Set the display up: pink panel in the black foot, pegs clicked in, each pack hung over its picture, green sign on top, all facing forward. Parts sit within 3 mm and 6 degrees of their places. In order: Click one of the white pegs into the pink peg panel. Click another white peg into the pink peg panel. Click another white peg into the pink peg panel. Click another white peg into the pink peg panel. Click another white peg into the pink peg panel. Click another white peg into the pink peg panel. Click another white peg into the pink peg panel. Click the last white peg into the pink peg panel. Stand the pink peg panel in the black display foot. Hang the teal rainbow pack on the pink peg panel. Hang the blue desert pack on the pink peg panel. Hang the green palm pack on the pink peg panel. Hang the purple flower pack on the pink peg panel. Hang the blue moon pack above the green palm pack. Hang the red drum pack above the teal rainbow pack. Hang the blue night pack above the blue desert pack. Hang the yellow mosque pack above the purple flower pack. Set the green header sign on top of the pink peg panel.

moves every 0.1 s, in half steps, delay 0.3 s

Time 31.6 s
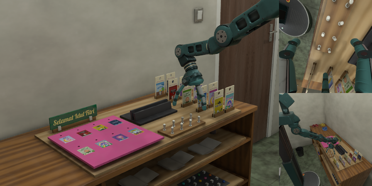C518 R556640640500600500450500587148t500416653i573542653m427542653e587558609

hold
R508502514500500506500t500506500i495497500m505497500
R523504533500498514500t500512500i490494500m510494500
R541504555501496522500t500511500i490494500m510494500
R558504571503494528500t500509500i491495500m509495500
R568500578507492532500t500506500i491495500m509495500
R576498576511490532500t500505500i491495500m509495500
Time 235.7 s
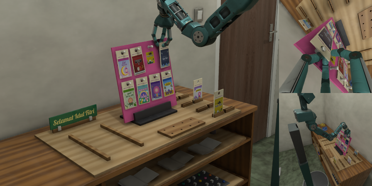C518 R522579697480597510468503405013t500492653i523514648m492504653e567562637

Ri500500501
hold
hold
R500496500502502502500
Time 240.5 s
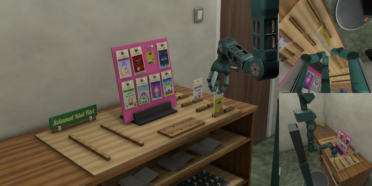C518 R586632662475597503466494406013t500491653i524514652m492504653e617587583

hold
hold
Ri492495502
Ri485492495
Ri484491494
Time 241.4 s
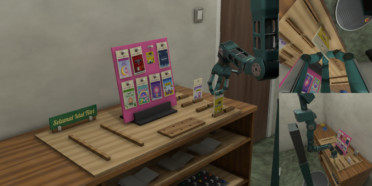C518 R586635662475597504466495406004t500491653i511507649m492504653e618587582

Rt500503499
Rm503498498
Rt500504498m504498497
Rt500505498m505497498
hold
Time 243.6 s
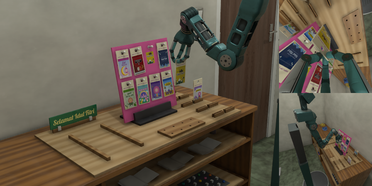C518 R538593669469594512467501406002t500491653i509505648m492505653e591583613

R414448518500500498500
R421458526496500496500
R443478530492500492500
R467494527490500490500
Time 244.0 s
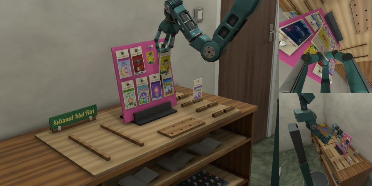C518 R520580672468594515467504406002t500491653i509505648m492505653e574575620

R486500516492500494500
hold
hold
hold
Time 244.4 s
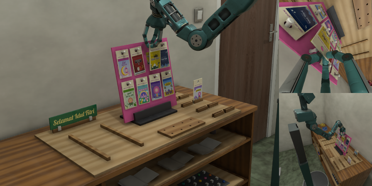C518 R509577677473596509467500406002t500491653i509505648m492505653e562563628

hold
hold
R496504506498500498500
R494504510
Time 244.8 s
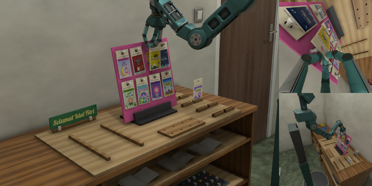C518 R509576678474596508467499406002t500491653i509505648m492505653e562563628

R490504512496500498500
R488504512496500498500
R488502512498500498500
R488504512498500496500
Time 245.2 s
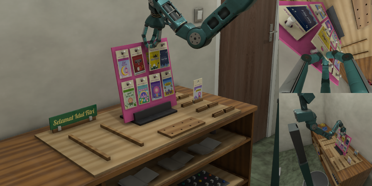C518 R508577679475596507467498406002t500491653i509505648m492505653e561562629

R490504512
R492504510498500498500
hold
hold
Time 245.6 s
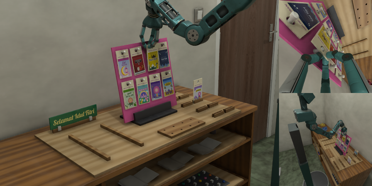C518 R506578682477597504467497406002t500491653i509505648m492505653e559559631

hold
Rt500501499i508505499m501499499
Rm502499499
Ri508505499
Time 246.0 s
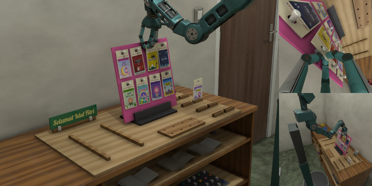C518 R505579683477597504467496406002t500491653i509505648m492505653e558557632

Ri508505498
R500500500i510506502m501500500
Ri507504505
Ri502501504
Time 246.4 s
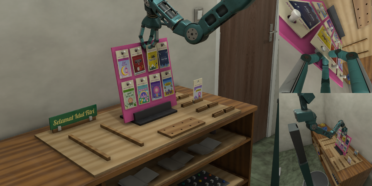C518 R505579683477597504467496406008t500492652i517510647m493504652e558557632

Ri500500503
Ri499499502
hold
hold
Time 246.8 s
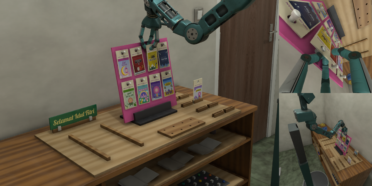C518 R505579683477597504467496406013t500492652i524514650m492504653e558557632

hold
R500496500504502506500
R500490500508506510500
R500488500512508514500
R500486498512508514500
R502480498514508514500
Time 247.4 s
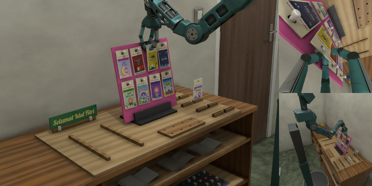C518 R505578683476597505467497406013t500492652i524514652m492504653e559558632

R506474496514506514500
R522480483510502510500
R539492473
R543516479
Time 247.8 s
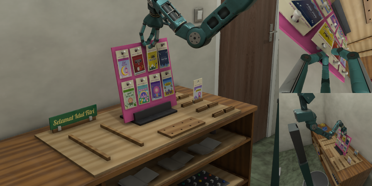C518 R505575683467593516461502408013t500492652i524514652m492504653e561562629

R540536493
R526552505498500498500
R510554514
R495542520498500498500
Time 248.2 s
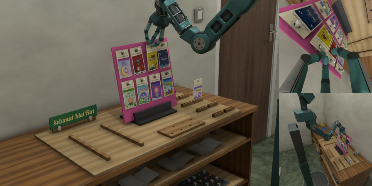C518 R510572679463591521460505408013t500492652i524514652m492504653e566567625

R483526524
R481512523
R484506516
R492500510
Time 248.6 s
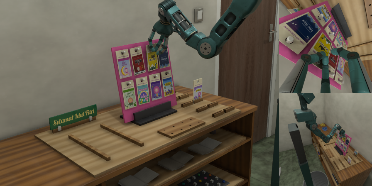C518 R514584681464591519460504408013t500492652i524514652m492504653e571572624

R502498500
R521494477
R543492455
R563496448500502498500
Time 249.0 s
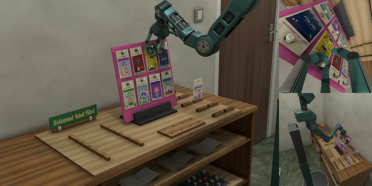C518 R511586685465592519460504408013t500492652i524514652m492504653e570570626

R575502452500504494500
R579510460500504492500
R577516468498504492500
R563516478498504494500
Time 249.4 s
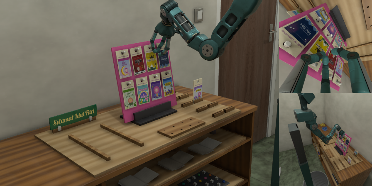C518 R519584677465592520460504409013t500492652i524514652m493504653e574574621

R544510485500502494500
R524506491500502496500
hold
hold
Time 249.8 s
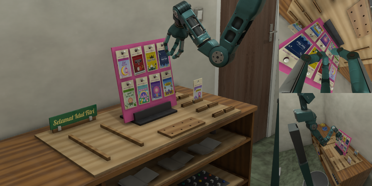C518 R535587670470593520457506410013t500492652i524514652m493504653e584580616

hold
B500500501
B500500506
B500500514
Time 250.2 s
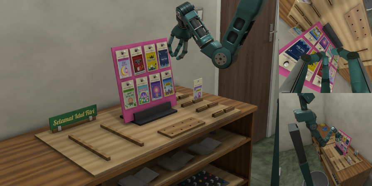C518 R538588669471594520456506410013t500492652i524514652m493504653e585581614

B500500523
R498498498 B500500530
B500500537
B500500543
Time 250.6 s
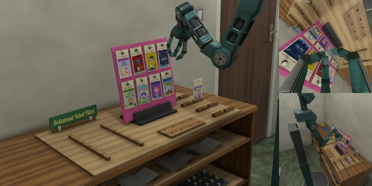C518 R536588668471594520458506409013t500492652i524514652m493504653e585581614

B500500549
B500500555
R500500498500498500500 B500500561
B500500566
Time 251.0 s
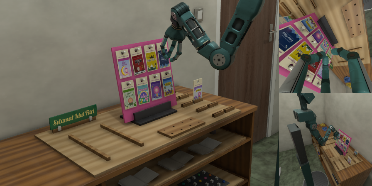C518 R528587657469594517468506406013t500492652i524514652m493504653e581581609

B500500571
B500500575
B500500578
B500500581
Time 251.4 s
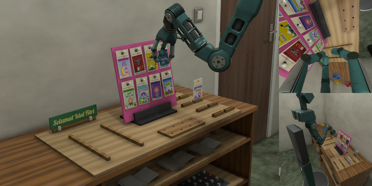C518 R516587639467594511486506401013t500492652i524514652m493504653e577581601

B500500583
R500500498 B500500585
B500500586
B500500587
